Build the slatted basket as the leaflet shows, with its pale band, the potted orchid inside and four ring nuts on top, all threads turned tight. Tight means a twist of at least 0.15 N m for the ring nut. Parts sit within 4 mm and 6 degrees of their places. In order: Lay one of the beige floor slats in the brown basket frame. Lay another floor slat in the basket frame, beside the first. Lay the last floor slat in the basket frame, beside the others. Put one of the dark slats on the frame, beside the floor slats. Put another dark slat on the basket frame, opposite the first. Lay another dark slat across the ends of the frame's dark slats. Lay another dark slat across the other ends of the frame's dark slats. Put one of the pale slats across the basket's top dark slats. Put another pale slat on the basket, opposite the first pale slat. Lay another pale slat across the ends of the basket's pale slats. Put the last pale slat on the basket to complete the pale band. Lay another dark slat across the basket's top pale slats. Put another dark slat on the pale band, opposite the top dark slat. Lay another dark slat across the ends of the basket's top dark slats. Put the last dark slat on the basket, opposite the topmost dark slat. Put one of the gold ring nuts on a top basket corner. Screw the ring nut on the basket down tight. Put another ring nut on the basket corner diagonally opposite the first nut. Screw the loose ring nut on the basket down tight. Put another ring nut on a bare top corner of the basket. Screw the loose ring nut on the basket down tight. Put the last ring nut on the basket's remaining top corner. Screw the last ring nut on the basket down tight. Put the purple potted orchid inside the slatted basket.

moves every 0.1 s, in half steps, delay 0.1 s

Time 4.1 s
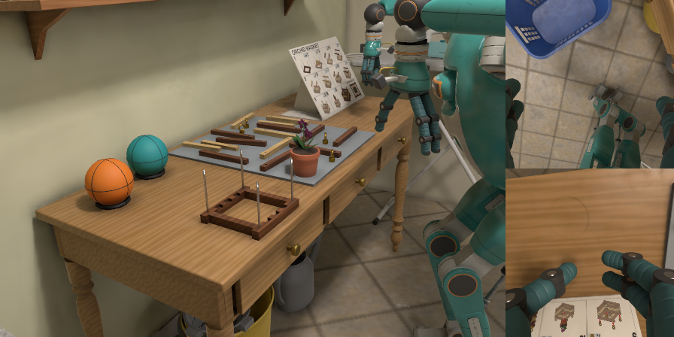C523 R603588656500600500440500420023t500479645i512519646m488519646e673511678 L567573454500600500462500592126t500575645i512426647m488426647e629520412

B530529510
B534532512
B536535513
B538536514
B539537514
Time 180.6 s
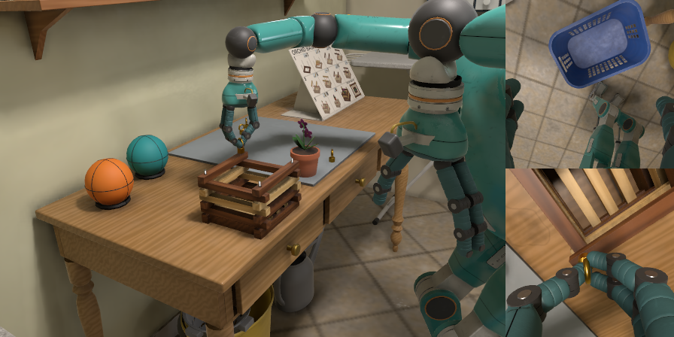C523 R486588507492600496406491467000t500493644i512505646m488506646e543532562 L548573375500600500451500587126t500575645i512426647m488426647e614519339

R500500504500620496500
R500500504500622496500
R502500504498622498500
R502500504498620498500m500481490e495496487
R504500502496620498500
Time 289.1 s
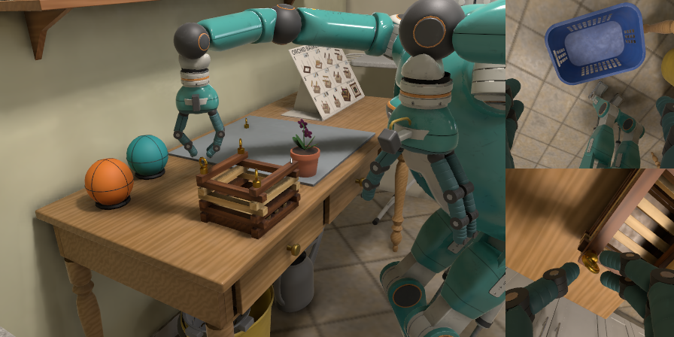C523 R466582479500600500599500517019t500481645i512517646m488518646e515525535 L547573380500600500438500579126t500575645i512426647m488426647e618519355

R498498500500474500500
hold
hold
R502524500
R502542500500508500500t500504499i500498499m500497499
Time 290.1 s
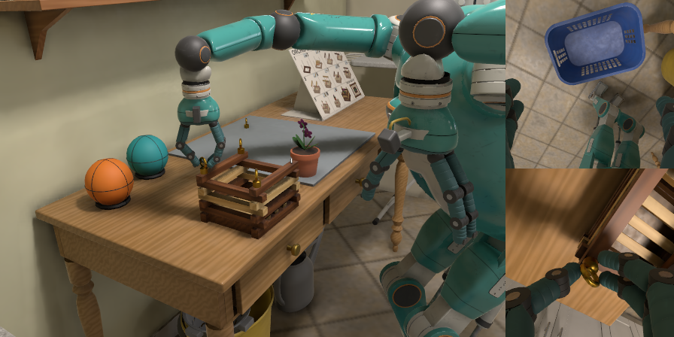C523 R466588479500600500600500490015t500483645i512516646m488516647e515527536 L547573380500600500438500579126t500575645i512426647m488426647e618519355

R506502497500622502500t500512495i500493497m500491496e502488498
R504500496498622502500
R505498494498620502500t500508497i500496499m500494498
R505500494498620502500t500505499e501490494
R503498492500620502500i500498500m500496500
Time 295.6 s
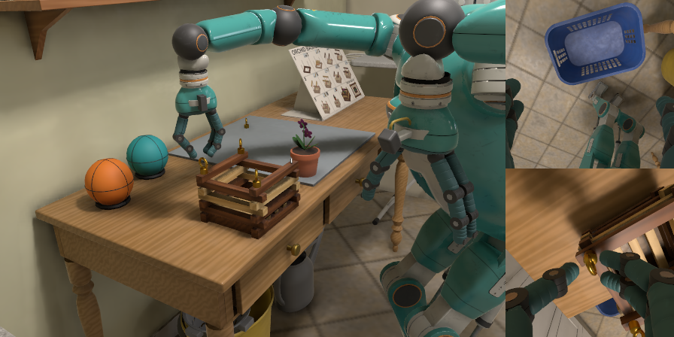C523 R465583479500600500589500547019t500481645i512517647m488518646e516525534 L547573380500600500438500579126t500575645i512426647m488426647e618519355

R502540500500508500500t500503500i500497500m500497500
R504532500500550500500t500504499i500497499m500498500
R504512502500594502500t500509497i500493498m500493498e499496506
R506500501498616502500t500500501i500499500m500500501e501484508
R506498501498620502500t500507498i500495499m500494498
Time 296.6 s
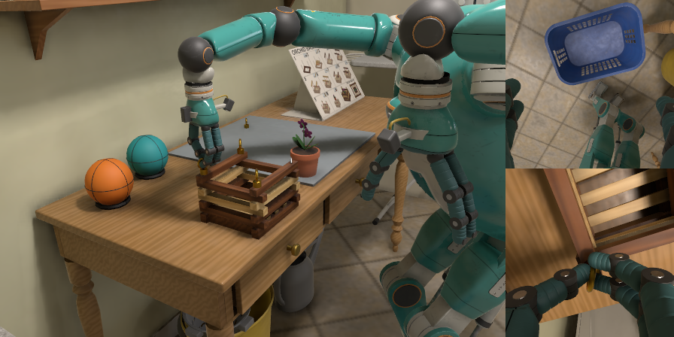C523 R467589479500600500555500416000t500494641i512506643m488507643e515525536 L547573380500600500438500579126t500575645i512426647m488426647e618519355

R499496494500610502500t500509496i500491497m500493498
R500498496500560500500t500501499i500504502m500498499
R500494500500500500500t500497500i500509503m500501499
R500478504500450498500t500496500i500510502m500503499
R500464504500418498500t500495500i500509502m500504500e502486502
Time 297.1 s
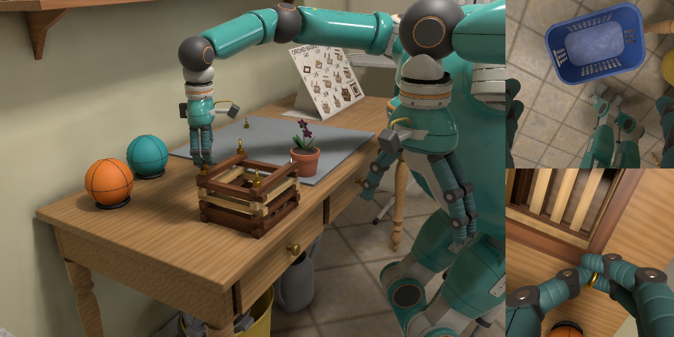C523 R468589478500600500487500401000t500495642i512500641m488507644e516524535 L547573380500600500438500579126t500575645i512426647m488426647e618519355

R496470504500398498500i500506501m500502499e502488498
R494486501502386498500t500496501i500505502m500502501e502502496
R494498497502380498500t500494502i500506502m500504502e501510492
R494500495500380498500t500493503i500506502m500505503
R497502494500380498500t500494502i500505501m500505502
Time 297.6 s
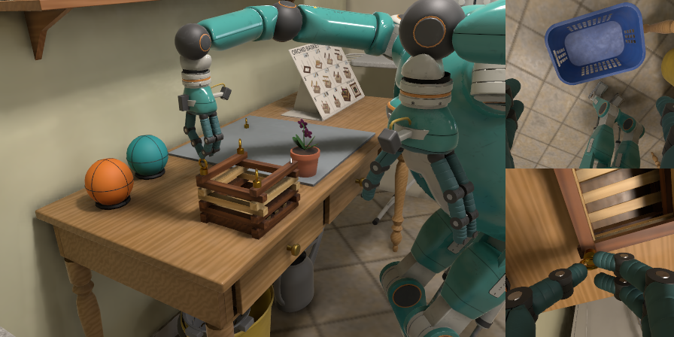C523 R467583478500600500575500434007t500488643i512512645m488512644e516523534 L547573380500600500438500579126t500575645i512426647m488426647e618519355

R499502494500380498500i500504501m500504501e501508494
R503500494500380500500t500498501
R505500494500388500500t500498501
R504500496502428500500
hold
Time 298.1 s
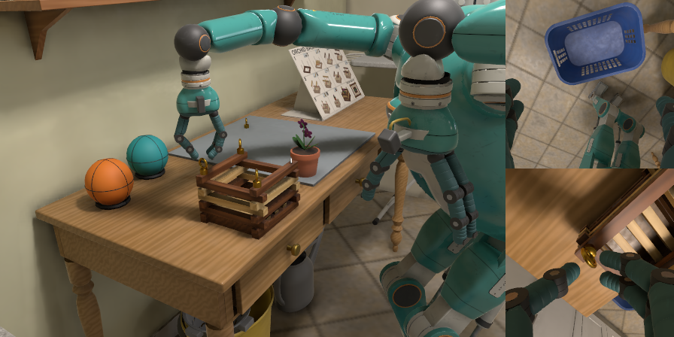C523 R466583477500600500593500536019t500482645i512518646m488517646e516526533 L547573380500600500439500579126t500575645i512426647m488426647e618519355

R500500498500496500500
hold
hold
R498522498500524500500t500504500i500497500m500497500
R496540498500550500500t500505500i500496500m500496500e501514494
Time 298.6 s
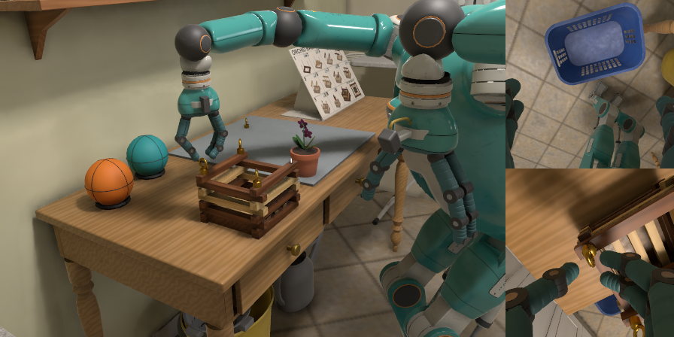C523 R467583477500600500588500547019t500481645i512518646m488517646e516526533 L547573380500600500438500579126t500575645i512426647m488426647e618519355

R496532498500570502500t500505500e499508492
R494510499500584502500t500505500i500496500m500496500e502502496
R496502502498598502500t500505500i500496500m500496500e498498496
R496500502498608502500t500505500i500496500m500496500
R496498504500610502500t500505500i500496500m500496500
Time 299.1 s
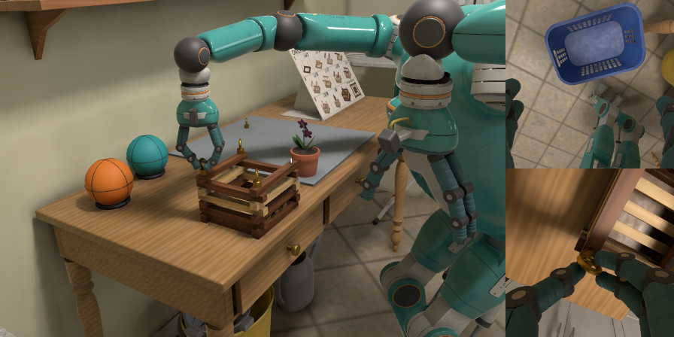C523 R466589476500600500598500481007t500488645i512512646m488512646e516528531 L547573380500600500438500579126t500575645i512426647m488426647e618519355

R496500504500612500500t500505500i500495500m500496500e504494496
R495500506500612502500t500505500i500495500m500496501
R497500506500612502500i500495500m500496501
R499500506498612502500t500506498i500496499m500497499e499492506
R501500506498612502500t500513494i500490496m500491496
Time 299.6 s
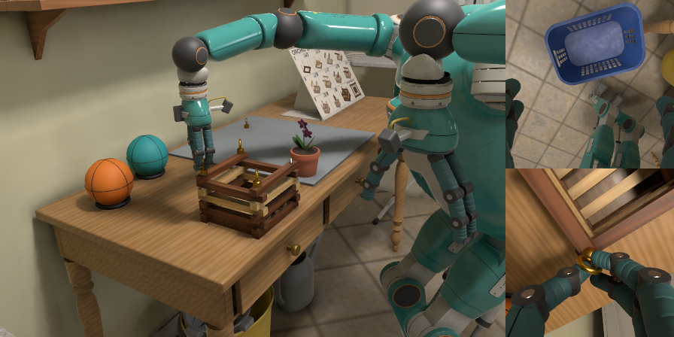C523 R464589477500600500543500410000t500493646i512509647m488507647e516527531 L547573380500600500438500579126t500575645i512426647m488426647e618519355

R501502506500612502500t500509496i500493497m500496497
R503502506500612500500t500506497i500494498m500497499e502490504
R504504504500612502500
R506506505500612502500
R506508505500612502500e500492504
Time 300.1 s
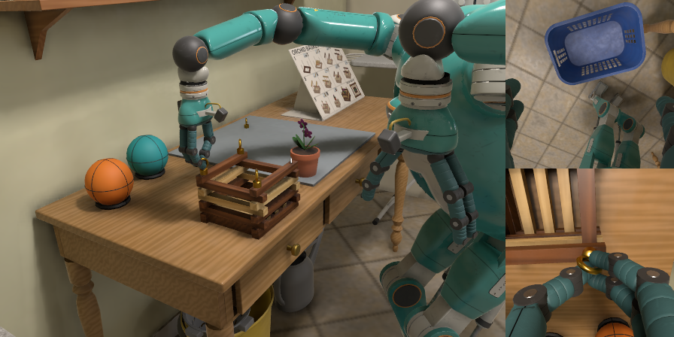C523 R465589479500600500436500423000t500496645i512507647m488505646e516524533 L547573380500600500439500579126t500575645i512426647m488426647e618519355

R506510503500612500500e504488500
R506510501500612500500e504488498
R506510501500612500500e502490498
R506510501500612500500e502490498
R506510499502608500500
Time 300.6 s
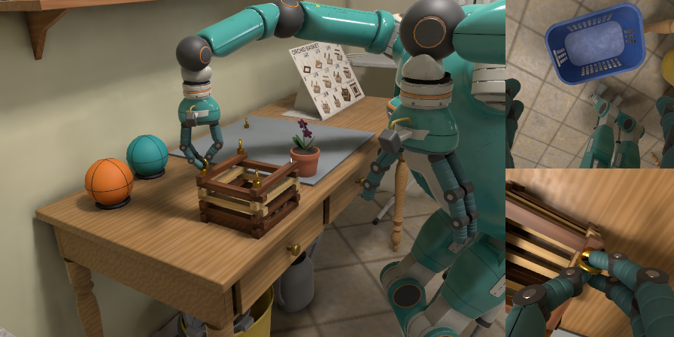C523 R466589479500600499400500506000t500496645i512507647m488504646e517521534 L547573380500600500438500579126t500575645i512426647m488426647e618519355

R504510498502596500500
R502510498500582500500
R502510500500562500500
R502510500502544500500
R500510500502524498500
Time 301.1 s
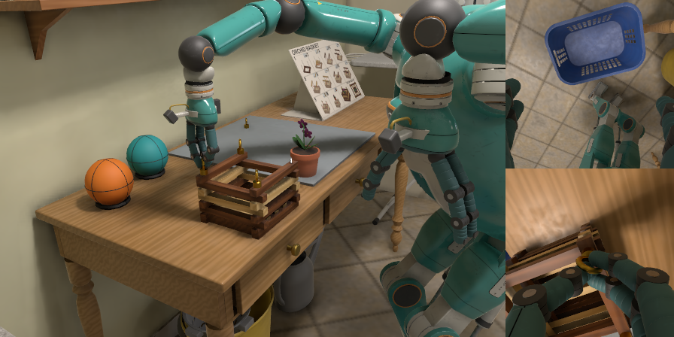C523 R467589478499600499444500583000t500496645i512507647m488504646e517518533 L548573380500600500438500579126t500575645i512426647m488426647e618519355

hold
hold
R500506502500492500500i500495498m500498499e502494500
R500504504500482498500t500501499i500499499m500502500
R500502504502476498500t500492500i500505499m500508500
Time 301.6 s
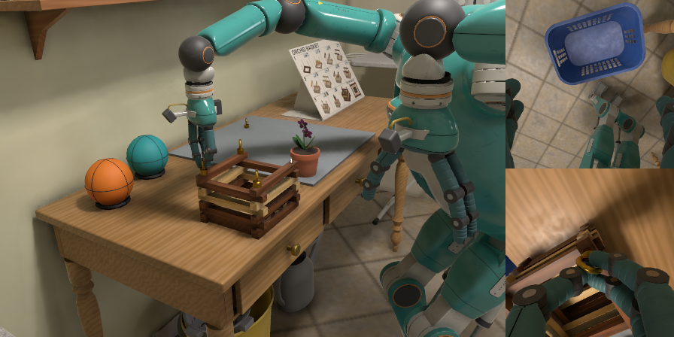C523 R468589478499600499451500587000t500496645i512507647m488504646e517518533 L547573380500600500438500579126t500575645i512426647m488426647e618519355

R498498502502474498500t500486501i500510500m500512501
R500490502500480500500t500485501i500511501m500511501
R500484500500486500500t500494500i500505501m500503500
R500478500t500499500i500501500m500501500
R500476502
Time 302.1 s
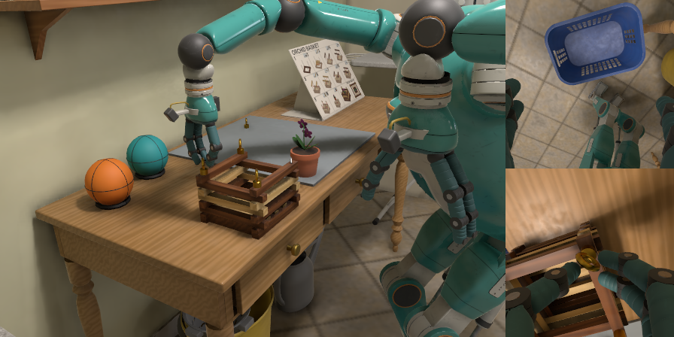C523 R467587479500600500436500576017t500482646i512516647m488516647e517517533 L547573380500600500439500579126t500575645i512426647m488426647e618519355

R500470518500498500500t500501500
R503466541500494500500
R508478571500488500500
R511496600500484498500e505470597
R514510620500480498500e511476614
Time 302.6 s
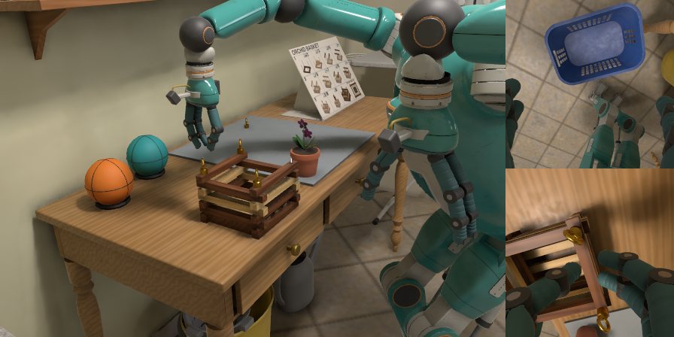C523 R468580487499600500431499573015t500483646i512516647m488515647e518512542 L547573380500600500438500579126t500575645i512426647m488426647e618519355

R515516629500478498500e515488616
R515520633500478498500e521496613
R515518633500478498500e530500610
R515520631500478498500e536504605
R515522633500480498500e539510597
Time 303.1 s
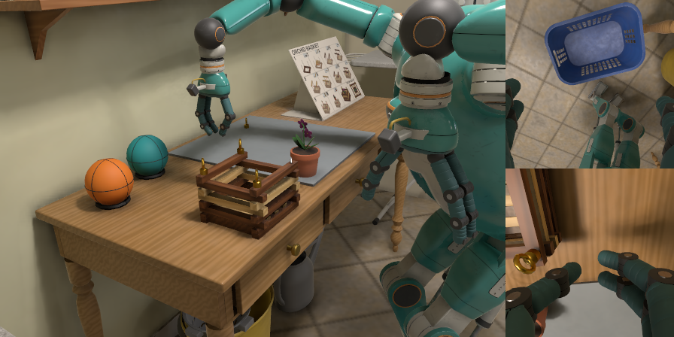C523 R472583521499600500418500558015t500483646i512516647m488515647e523508573 L547573380500600500438500579126t500575645i512426647m488426647e618519355

R515520633500480498500e546514594
R515522633500478498500e547516584
R515520631500478500500e552512576
R515520631502478500500
R515520633502478498500
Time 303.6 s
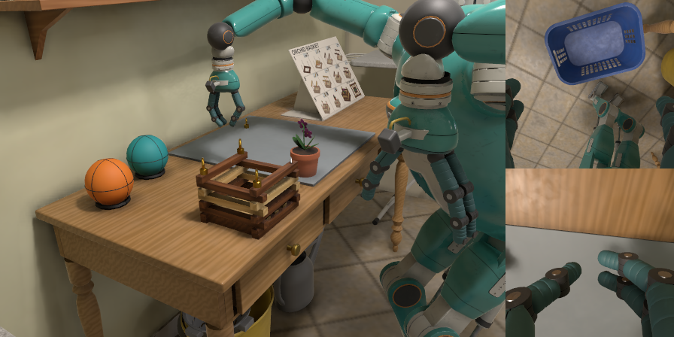C523 R476589557500600499408500540015t500483646i512516647m488515647e536511598 L547573380500600500438500579126t500575645i512426647m488426647e618519355

R515520633500478498500
R515520633500478498500e547516546
R515520633500478500500e544510537
R515520631500478500500
R515520633502478500500
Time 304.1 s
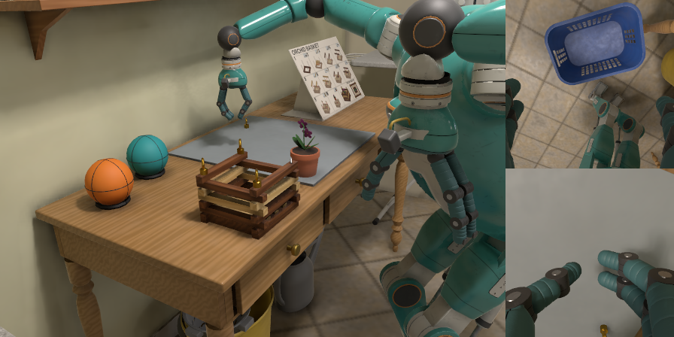C523 R480595593500600499402500521015t500483646i512516647m488515647e550516612 L547573380500600500438500579126t500575645i512426647m488426647e618519355

R515522633502478498500
R515520631502478498500
R516520625500480500500
R513520614500480500500
R509522594502484500500e484520496
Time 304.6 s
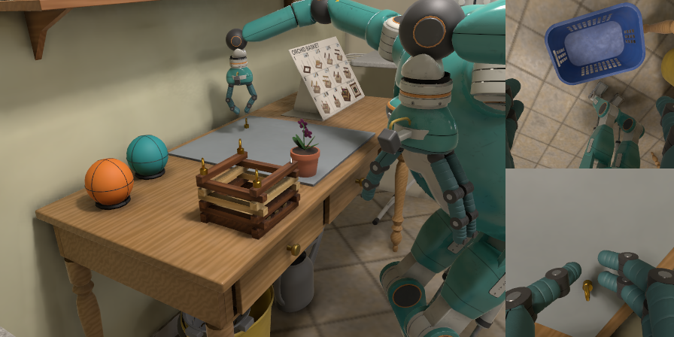C523 R484601629500600499400500501015t500483646i512516647m488515647e555522617 L547573380500600500438500579126t500575645i512426647m488426647e618519355

R508522571502488500500e483518494
R505520545502492500500
R503518525
R499510510500498500500
hold
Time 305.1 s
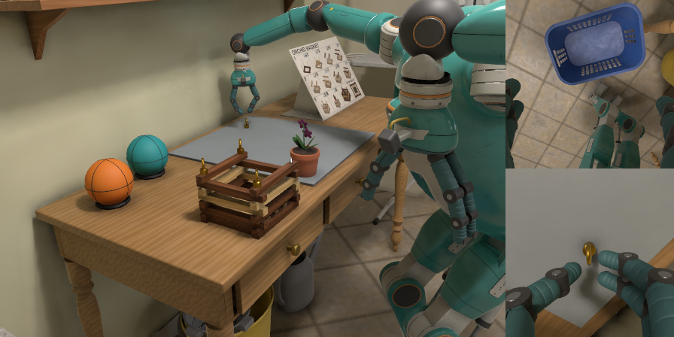C523 R486606646500600500400500491015t500483646i512516647m488515647e551527616 L547573380500600500438500579126t500575645i512426647m488426647e618520355

hold
hold
R502510496500502500500
R503522492500504500500
R501530494
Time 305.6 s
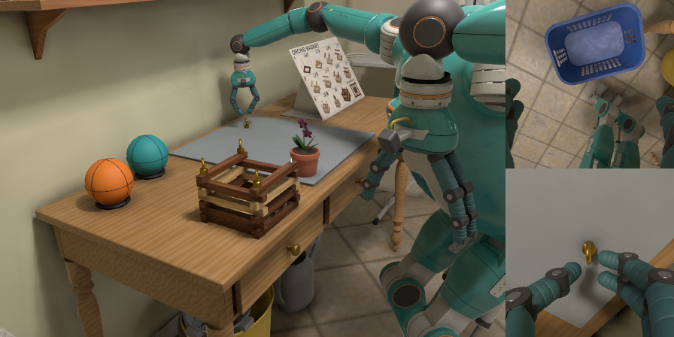C523 R486607646500600500400500491015t500483646i512516647m488515647e551528616 L547573380500600500438500579126t500575645i512426647m488426647e618520355

R500532496
R500528500
R500520500t500505500i500496500m500496500
R500512500i500495500m500495500
R500506500t500505500i500495500m500495500
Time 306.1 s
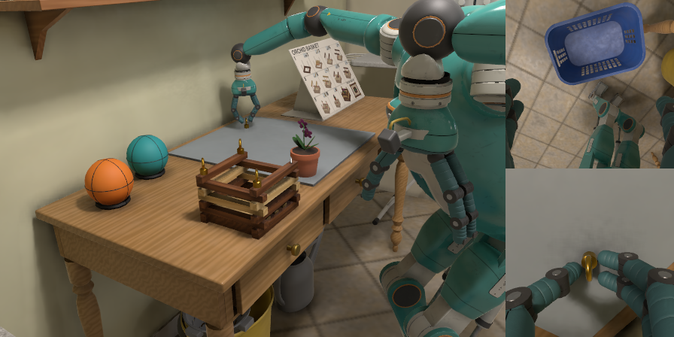C523 R486615645500600500400500493013t500484646i512515647m488515647e550531616 L547573380500600500438500579126t500575645i512426647m488426647e618520355

Rt500505500i500495500m500495500
Rt500505500i500495500m500495500
Rt500505500i500495500m500494500
Rt500502499i500499499m500499499
Rt500509495i500493496m500493496
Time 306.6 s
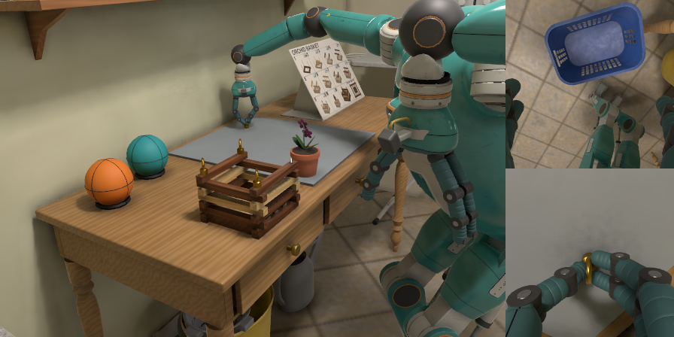C523 R486615645500600500400500493001t500491646i512509647m488508647e550531616 L547573380500600500438500579126t500575645i512426647m488426647e618520355

Rt500517490i500486493m500488493
Rt500521487i500482491m500484492
R500492500
R500480498t500519490
R501462492500494500500
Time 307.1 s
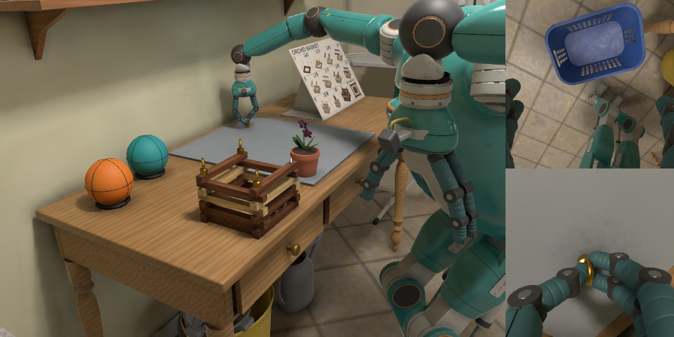C523 R486615645500600500400500493000t500494644i512508646m488506645e550531616 L547573380500600500438500579126t500575645i512426647m488426647e618520355

R502450480500486500500
R507452460500470500500
R511462443500454500500e533464512
R512472429498444500500
R513476423498440498500
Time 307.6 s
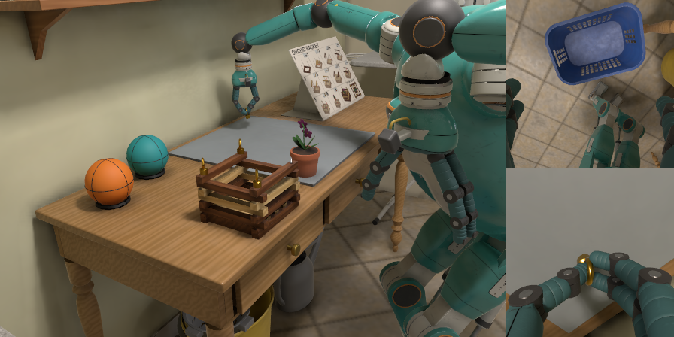C523 R488604637500600500404500471000t500494644i512508646m488506646e557523618 L547573380500600500438500579126t500575645i512426647m488426647e618519355

R513480423498440498500
R513480423498440500500
R513480423498440500500
R513480423500440498500
R513482423500440498500
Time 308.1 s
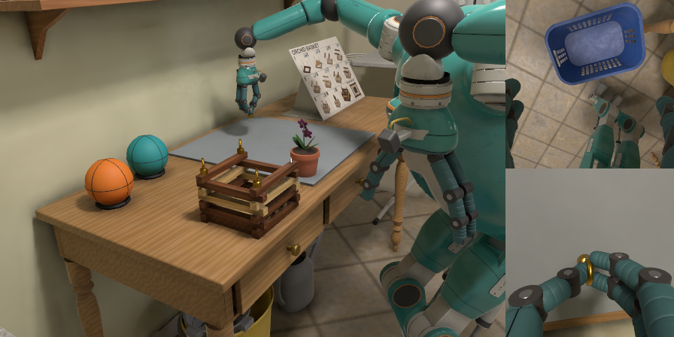C523 R491598616499600500435500424000t500494644i512508646m488506646e563520620 L547573380500600500439500579126t500575645i512426647m488426647e618519355

R513482421498438498500
R513482421498438498500
R513482423498440500500e493488493
R513482423498440500500
R513482421498440500500
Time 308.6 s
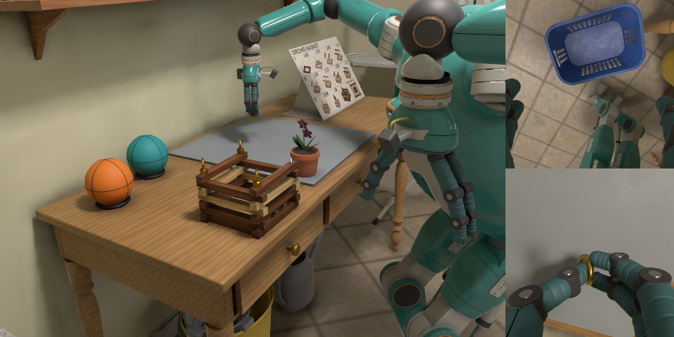C523 R495593595500600501487501401000t500494644i512508646m488506646e563518620 L547573380500600500438500579126t500575645i512426647m488426647e618519355

R515482423498440498500
R513482423498440498500
R513482423498440498500
R513482423498440500500
R515482421500438500500
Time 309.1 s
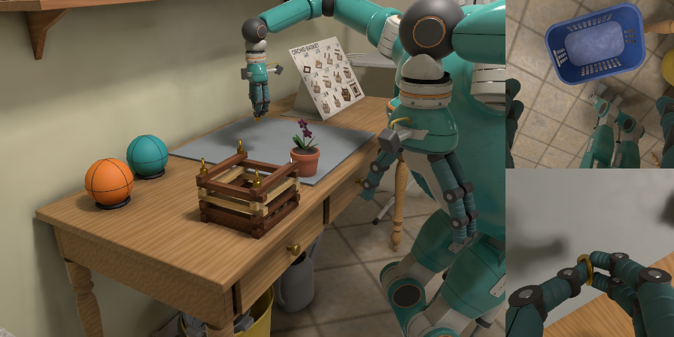C523 R499588574500600500542500409000t500494644i512508646m488506646e558516617 L547573380500600500438500579126t500575645i512426647m488426647e618519355

R515484423500438500500e467484474
R513484423498440500500
R515484423498440498500
R517486421500440498500
R515488423500440500500
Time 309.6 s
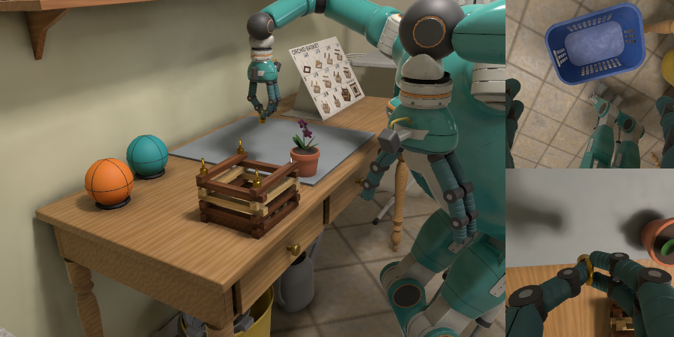C523 R503584553500600500585500448000t500494644i512508646m488506646e549513610 L547573380500600500438500579126t500575645i512426647m488426647e618519355

R515488421498440500500e460488459
R517490421498440500500t500518490i500482491e461486455
R519490422498440500500e461486451
R519492422498438500500
R521494422500438500500
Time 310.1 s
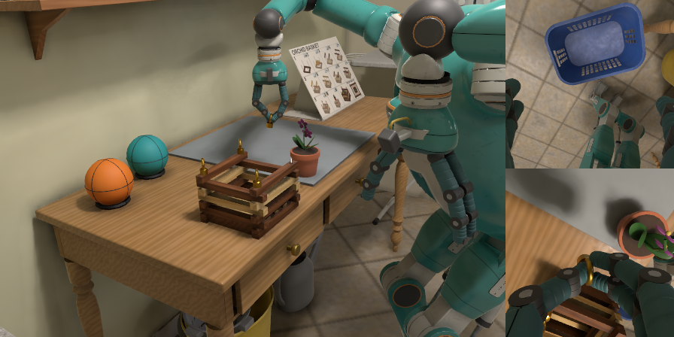C523 R507581532500600500600500502000t500494644i512508646m488506646e538509599 L547573380500600500438500579126t500575645i512426647m488426647e618519355

R521498422500440500500
R521500422500440500500
R521500422498440498500e465496434
R523500420498440498500
R523502422498440500500
